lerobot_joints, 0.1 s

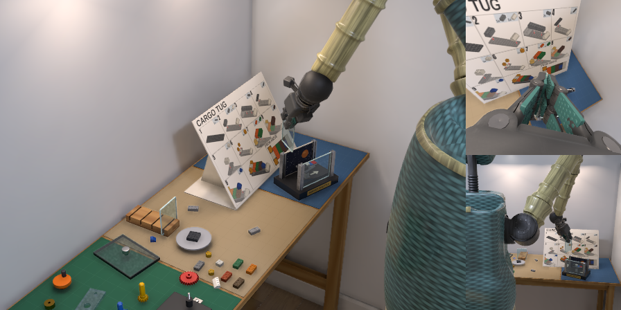R joints 151 26 -3 130 51 39 -42, 666 -434 249, 53 -39 -75, -60 -80 0, 2. Torso joints 703. Base. Camera -68 1049 1116, 45 -73 -52, -85 -53 0
{"j1.pos": 150.8, "j2.pos": 25.8, "j3.pos": -2.6, "j4.pos": 130.0, "j5.pos": 50.6, "j6.pos": 39.4, "j7.pos": -41.8, "grip.pos": 2, "t1.pos": 703.4, "forward.pos": 0.0, "left.pos": 0.0, "turn_left.pos": 0.0}

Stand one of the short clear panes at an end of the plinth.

{"j1.pos": 155.4, "j2.pos": 32.9, "j3.pos": -9.4, "j4.pos": 131.3, "j5.pos": 41.3, "j6.pos": 36.2, "j7.pos": -47.5, "grip.pos": 0, "t1.pos": 701.8, "forward.pos": -0.1, "left.pos": 0.0, "turn_left.pos": 0.0}
